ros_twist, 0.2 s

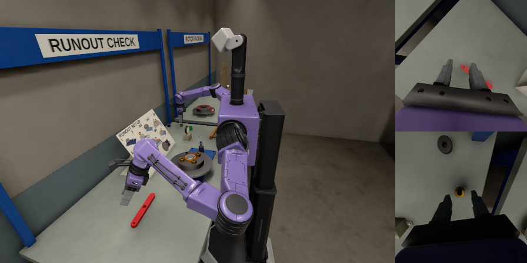R 506 -622 912, 5 -2 -100, 9 -100 2, 46. L 448 423 1036, 46 19 -87, 37 -93 0, 40. Base. Camera 77 903 1551, 16 -89 -43, -99 -16 -4

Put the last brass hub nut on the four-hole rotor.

right_twist: {linear: {x: 0.000, y: 0.007, z: 0.005}, angular: {x: 0.03, y: 0.14, z: 0.10}}
right_gripper: {position: 0.046}
left_twist: {linear: {x: 0.000, y: 0.000, z: 0.000}, angular: {x: 0.00, y: 0.00, z: 0.00}}
left_gripper: {position: 0.040}
cmd_vel: {linear: {x: 0.000, y: 0.000}, angular: {z: 0.00}}
